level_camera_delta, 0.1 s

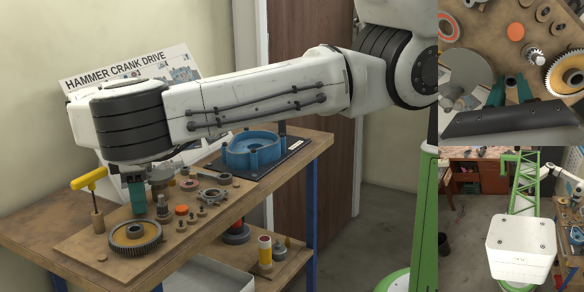R -199 485 885, 0 100 0, 15 0 -99, 27. Base. Camera 1376, -3 38 92, 100 7 0

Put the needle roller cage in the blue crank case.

R500471500500500500475 B500500500
